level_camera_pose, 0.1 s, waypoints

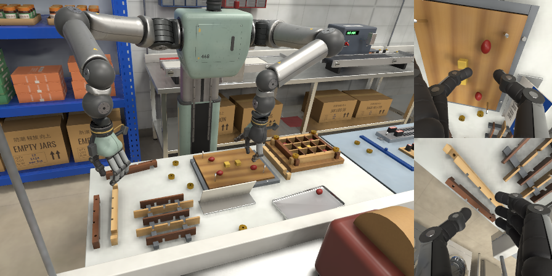R -276 540 685, 0 100 0, 93 0 -38, 36, tips 0 -27 145, 23 26 147, 0 26 147, -23 26 147. L 202 605 925, -5 99 11, 36 12 -93, 32, tips 0 25 145, 23 -98 133, 0 -24 147, -23 -95 135. Base. Camera 713, 2 50 86, 100 -4 0
R431635421500600500593500462036t500500500i500500500m500500500r500500500 L551651481495599511536512407032t500500500i500500500m500500500r500500500 B500500500

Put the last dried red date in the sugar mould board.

L565651476495599511536512408031t500499500i500496496r500496496 B500501500
